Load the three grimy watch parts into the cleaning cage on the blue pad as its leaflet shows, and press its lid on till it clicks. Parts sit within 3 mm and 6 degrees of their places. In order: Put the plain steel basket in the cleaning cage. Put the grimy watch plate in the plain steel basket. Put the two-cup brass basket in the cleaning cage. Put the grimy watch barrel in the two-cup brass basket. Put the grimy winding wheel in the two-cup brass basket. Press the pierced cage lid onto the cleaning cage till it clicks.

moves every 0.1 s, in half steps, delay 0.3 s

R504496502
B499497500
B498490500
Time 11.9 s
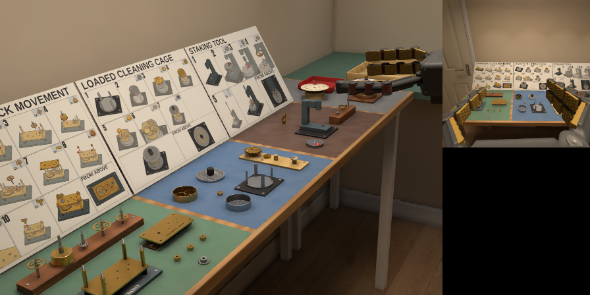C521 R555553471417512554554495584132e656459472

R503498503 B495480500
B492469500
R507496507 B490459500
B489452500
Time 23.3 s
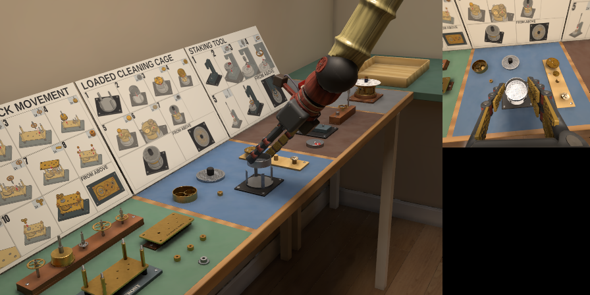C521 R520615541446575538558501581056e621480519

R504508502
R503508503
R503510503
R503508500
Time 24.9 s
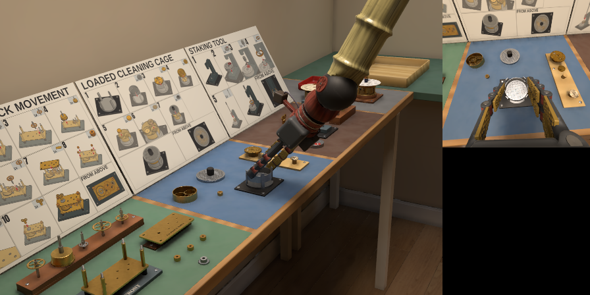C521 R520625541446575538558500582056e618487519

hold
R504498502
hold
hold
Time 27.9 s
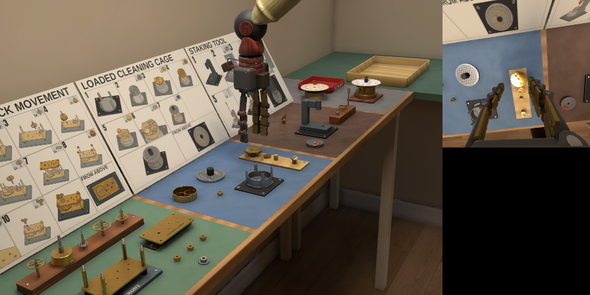C521 R516618585500600500562500579060e600491556

hold
hold
hold
R503498500
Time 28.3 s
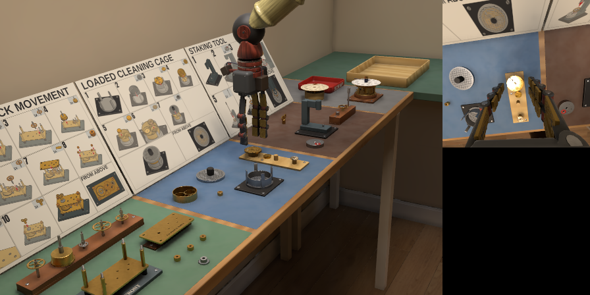C521 R516620587500600500562500579060e599493558

hold
hold
R503498500
hold
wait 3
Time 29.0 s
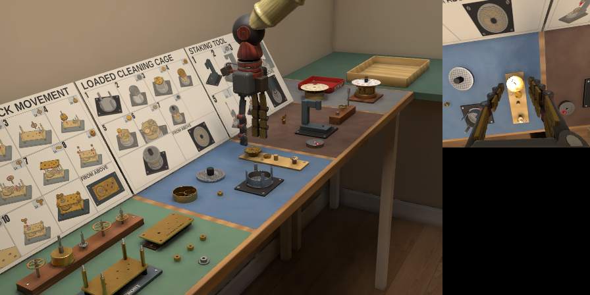C521 R516621587500600500562500579060e599493558

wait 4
R501512499
R500528497
R500534497
R500524500
R501512501
R503506500
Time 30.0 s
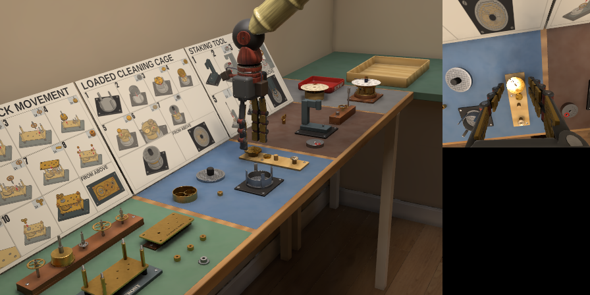C521 R515625587500600500562500579060e598495558

hold
hold
R503498500500500500483
hold
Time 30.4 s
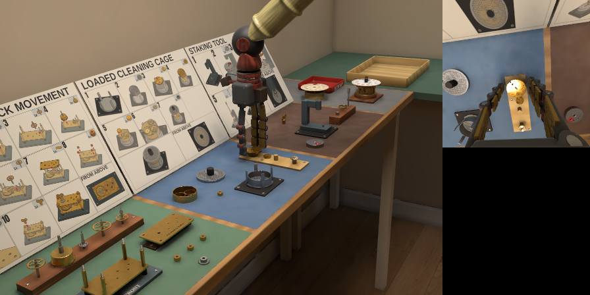C521 R515628587500600500562500579060e596498558

hold
hold
hold
hold
hold
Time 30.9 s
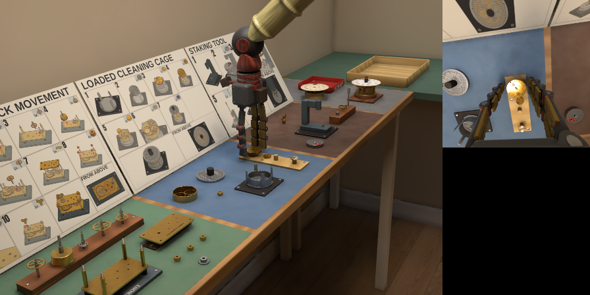C521 R515628587500600500562500579060e596498558

hold
hold
R503496500500500500496
hold
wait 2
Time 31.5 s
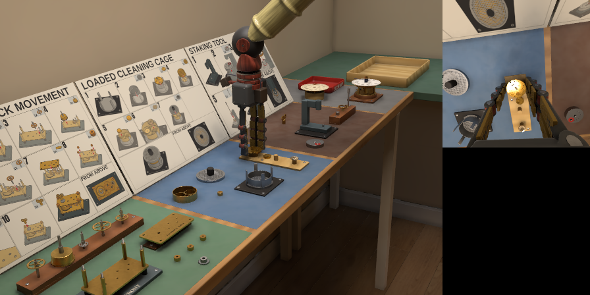C521 R515628587500600500562500579046e596498558

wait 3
R503476494
R503454486
R503436462
R507438437500498500500
R506458411
R505482395
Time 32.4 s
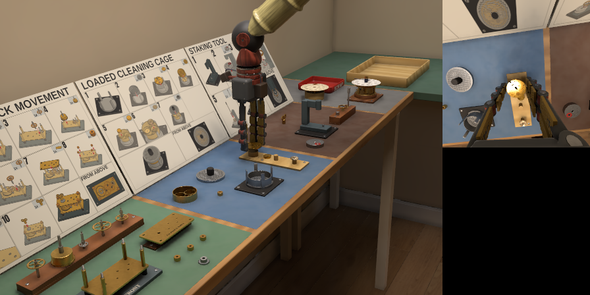C521 R515625586500600500562500579046e598495557

R505498390499498499500
R504498391
R508498398
R507498407
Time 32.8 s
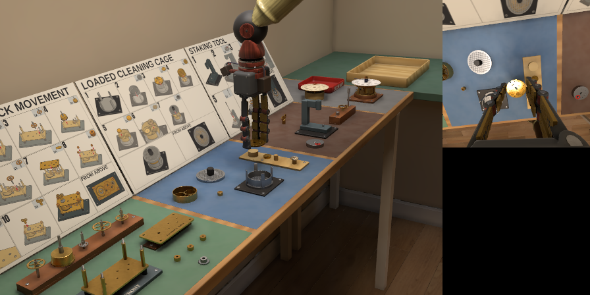C521 R516617567500600501561500579046e600487548

R507506434499498501500
R505512461
R504512483
R502506493
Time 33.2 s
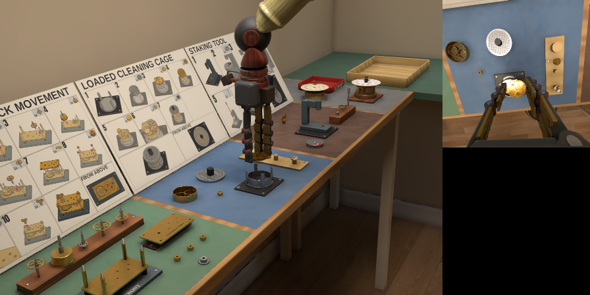C521 R517617547500600501560500580046e600484537

hold
hold
hold
hold
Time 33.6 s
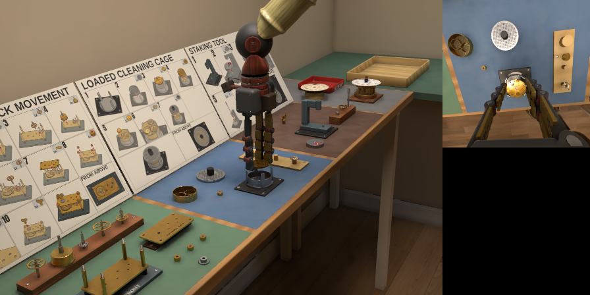C521 R517620543500600500560500580046e600485534

hold
hold
hold
R503494503
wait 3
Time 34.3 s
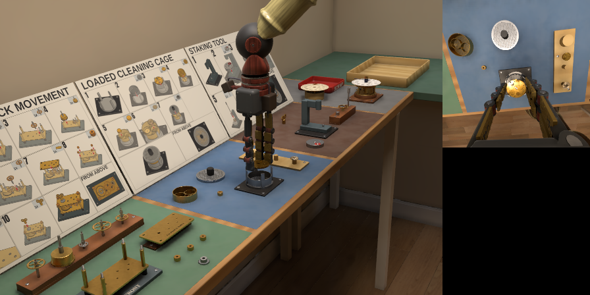C521 R517620543500600500560500580046e600485534

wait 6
R503498500
R504502502500502500500
R504506502
R503508503
R501508501
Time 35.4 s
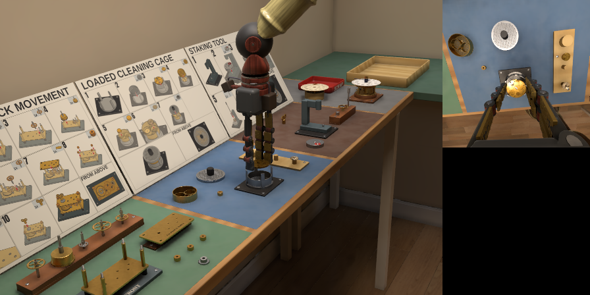C521 R517620543500600500560500580046e600485534

R503508500
R504510499
R504510502
R504510502
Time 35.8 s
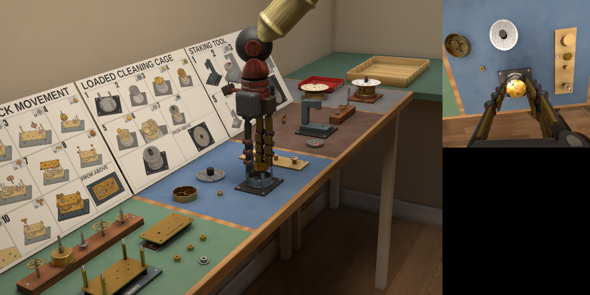C521 R517622543500600500560500580046e599486535

R504506502500500500510
R503500500500500500507
R501496501
hold
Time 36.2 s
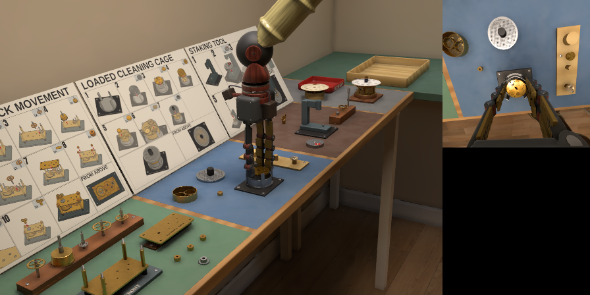C521 R517625543500600500560500580046e598487535

hold
hold
hold
hold
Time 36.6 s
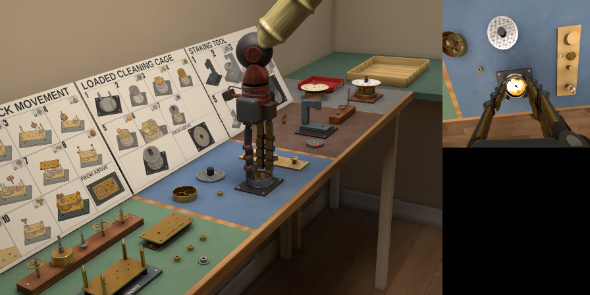C521 R517625543500600500560500580052e598488535

R503490500
R503482500
R503472500
R503466500
R490460495504502504500
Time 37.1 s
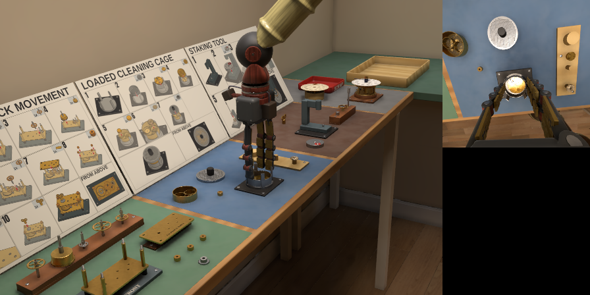C521 R517625543500600500560500580054e598488535

R475458490510506508520
R458470484518512514500
R449486479523516519500
R443496476526518522500
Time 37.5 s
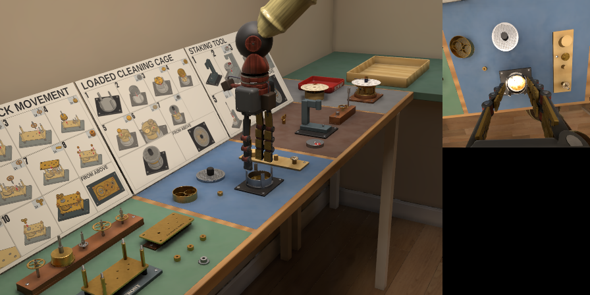C521 R516618542498600502561500579054e600484534

R442496477527520524500
R442496477527520524500
R443496476529520525500
R442494475529520525500
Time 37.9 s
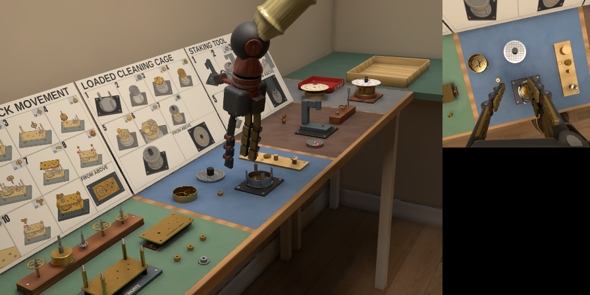C521 R505615538487597518570496572058e599484527

R443496476529518525500
R442496477529518525500
R446500479529518525500
R447510478526518522500
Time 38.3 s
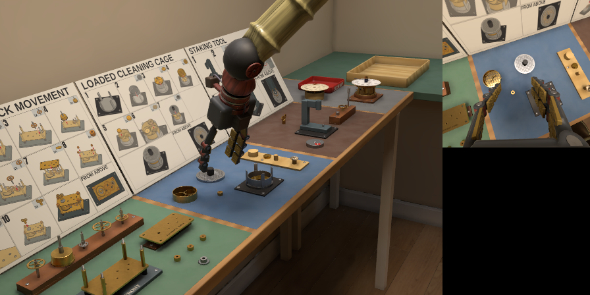C521 R493615533476589538580496560074e595490517

R451520479520514519500
R461528484
R475526490505502506500
R489518497
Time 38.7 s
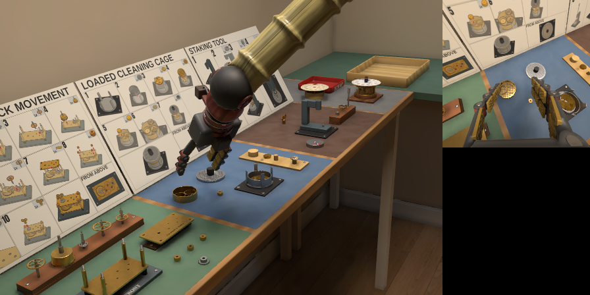C521 R482617528469576557587499549074e590502507

R496508498
R500500500
hold
hold
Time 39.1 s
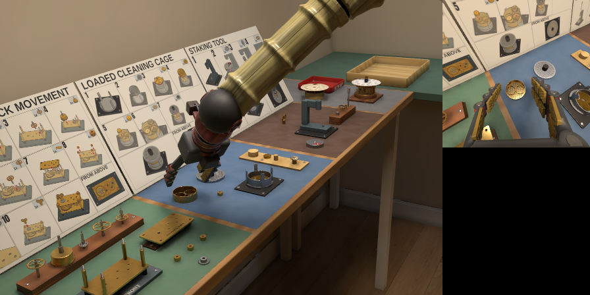C521 R476622526468573560588500548074e585512503

hold
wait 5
R498512507
R495526513
R498532513
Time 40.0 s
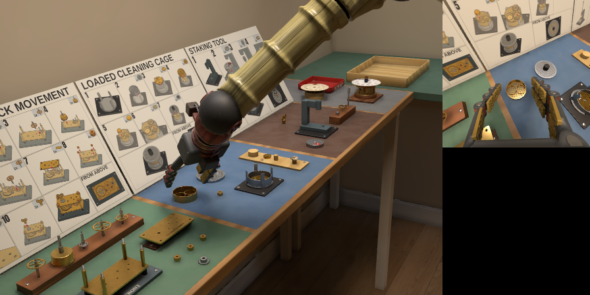C521 R476622526467573560588500548074e585513503

R500522506
R503512503
R504506502
hold
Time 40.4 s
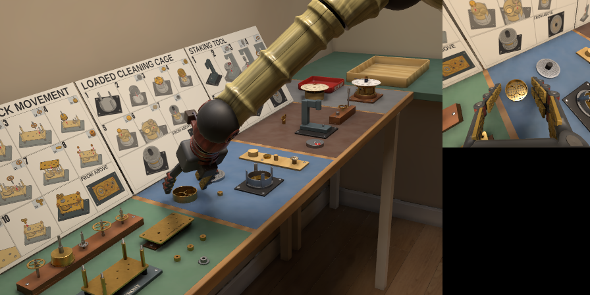C521 R475628528468573560588500548074e583517504

hold
R503498500500502500475
hold
hold
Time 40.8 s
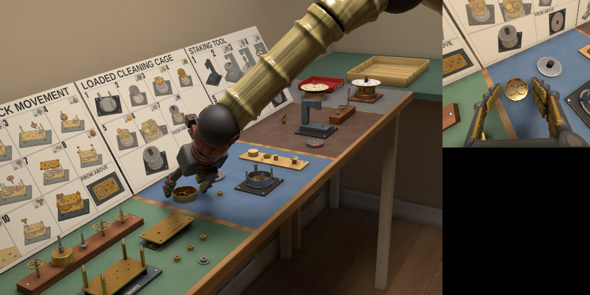C521 R475629528467573560588500548074e583519504

R503496503
hold
hold
hold
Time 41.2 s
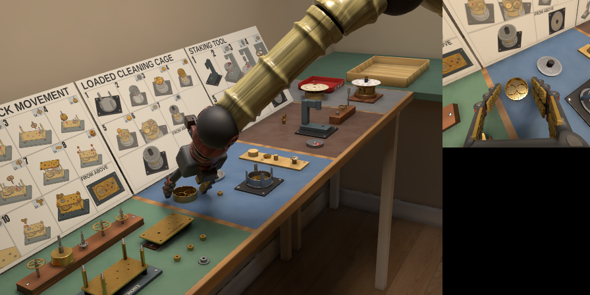C521 R475630527468573560588500547073e583519504

hold
hold
hold
R504494502500500500490
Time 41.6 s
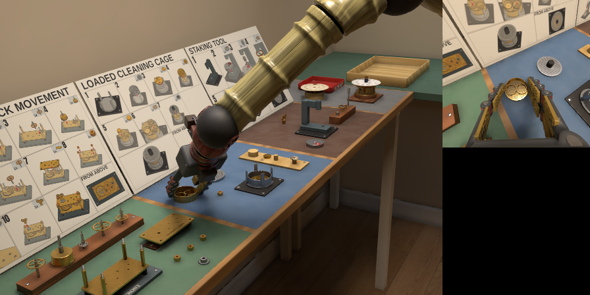C521 R475630528468573560588500547057e583520504

hold
hold
hold
R503496500
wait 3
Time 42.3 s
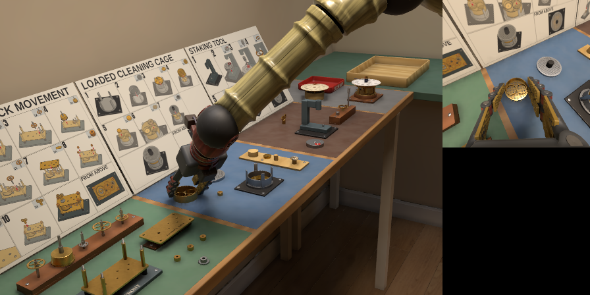C521 R475630528468573560588500547056e583519504

hold
hold
hold
R504494502
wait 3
R508476503
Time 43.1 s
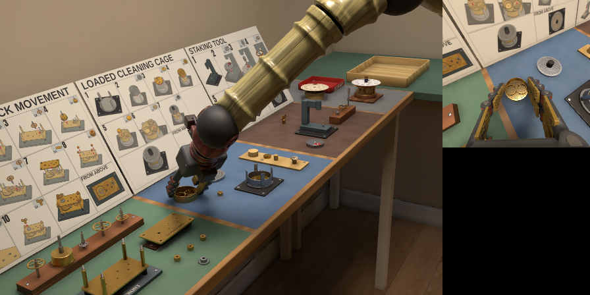C521 R475630528468573560588500547056e583519504

R515454505
R527428508
R543422512499498499500
R561434520500486500500
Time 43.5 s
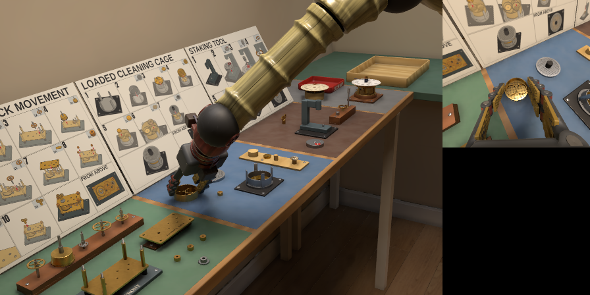C521 R475627528468573561588500547056e583518504

R577456525500474500500
R592482530500468500500
R598490530499468499500
R602498529499468499500
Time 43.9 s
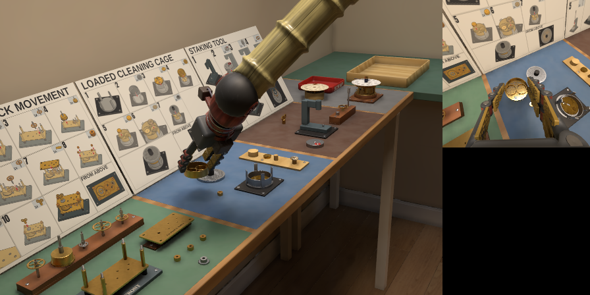C521 R484615530464573558585500553056e590502506

R599498529499468499500
R595500527501468499500
R585502525501472499500
R563508516499482499500
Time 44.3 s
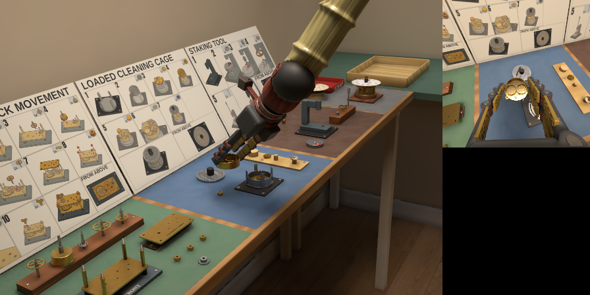C521 R504613536451573548570501571056e603484512

R538514512499492499500
R515512505
R508508503
hold
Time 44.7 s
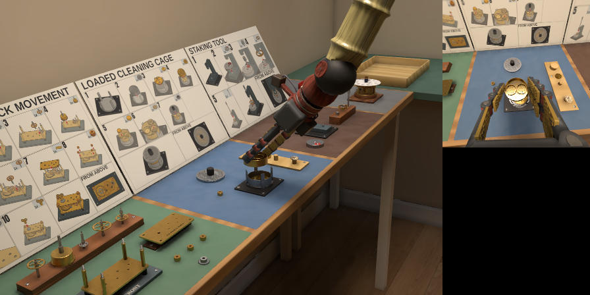C521 R519615540444573538558501582056e613476518

hold
hold
hold
hold
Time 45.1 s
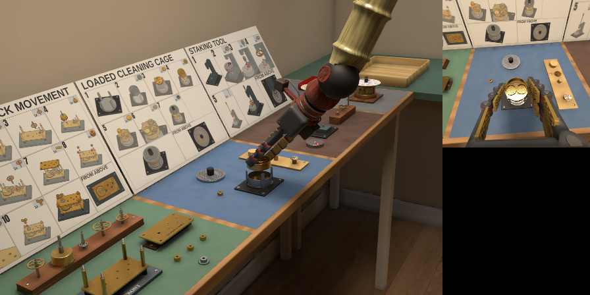C521 R520617541444573539557500582056e613477519

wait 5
R501498501
hold
hold
hold
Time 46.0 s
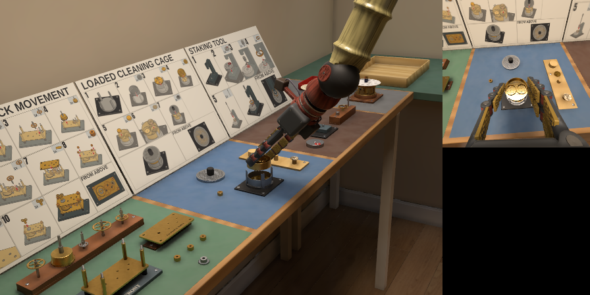C521 R520617541444573539557500582056e613477519

hold
R504500502
R504504502
R504504502500502500500
R501504501
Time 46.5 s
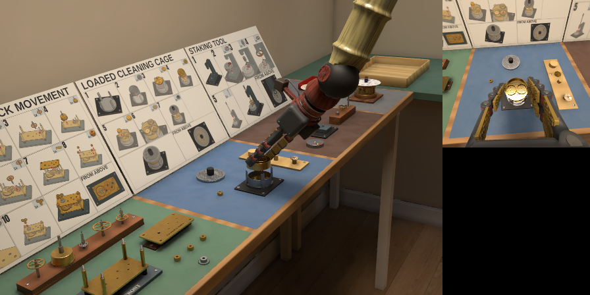C521 R520617541444573539557500582056e613477519

R503506500
R503508500
R503508500
R503508500
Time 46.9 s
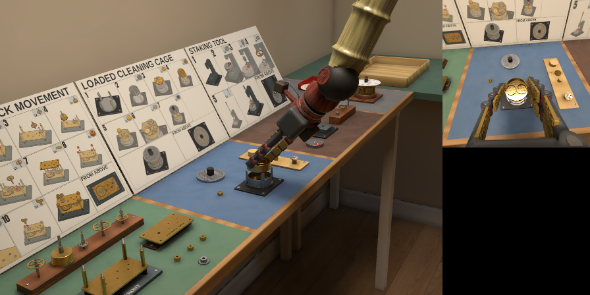C521 R520618541445574539558500581056e612478519

R504510502
R503510503
R503510503
R503506500500500500510
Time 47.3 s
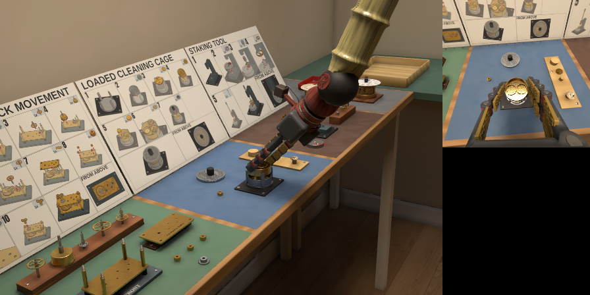C521 R520620541445574539558500581056e611479518

R503502500
hold
hold
hold
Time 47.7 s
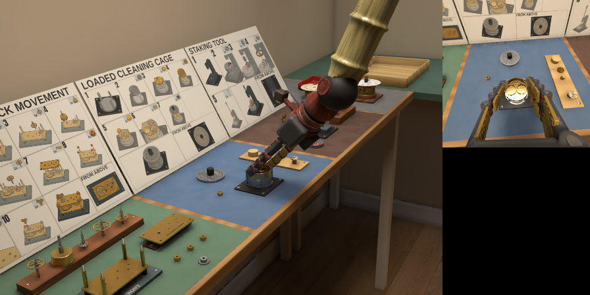C521 R520623541445574539558500582056e610481518

hold
hold
hold
hold
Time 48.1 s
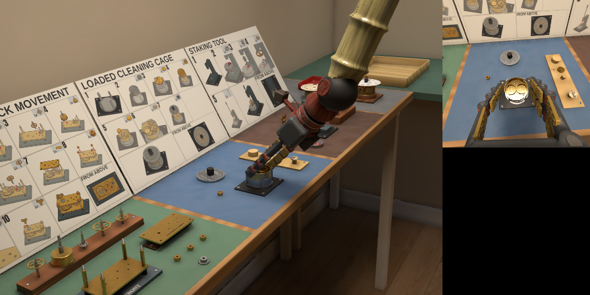C521 R520623541445574539558500582066e610481518

hold
R501500501
R503506503
R504510502
R504510502
R504506502
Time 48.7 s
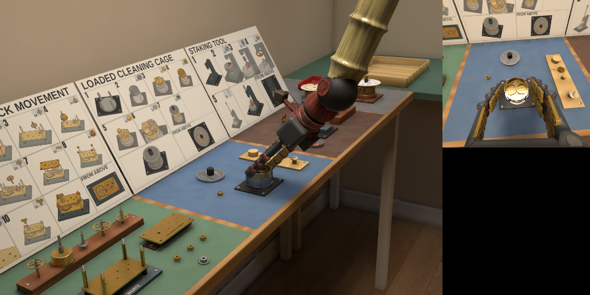C521 R520624541445574539558500582066e610481518

R504504502
hold
hold
R501496501500500503482
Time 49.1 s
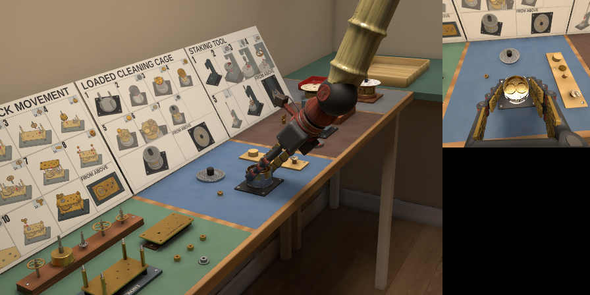C521 R520626541445574539558500582066e608483518

R501498501
hold
hold
hold
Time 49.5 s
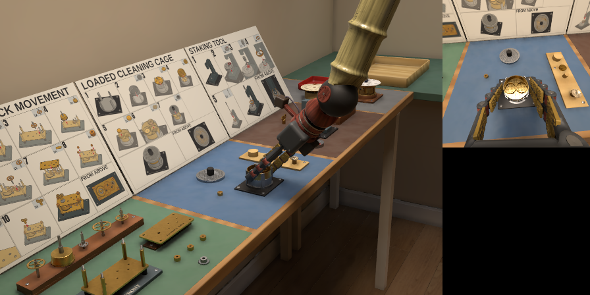C521 R520626541444573539558500581066e608484518

hold
hold
hold
hold
